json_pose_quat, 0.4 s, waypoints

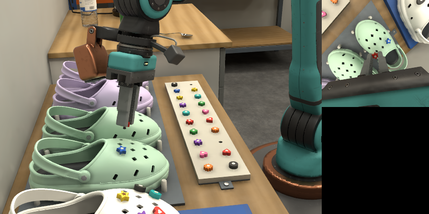R 478 598 119, 13 27 -95, 14 95 28, 15. Camera 264 1239 446, 20 -89 -41, -98 -21 -3
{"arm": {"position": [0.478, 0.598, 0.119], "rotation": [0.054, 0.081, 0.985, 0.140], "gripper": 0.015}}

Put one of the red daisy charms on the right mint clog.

{"arm": {"position": [0.481, 0.603, 0.112], "rotation": [0.054, 0.085, 0.984, 0.144], "gripper": 0.000}}
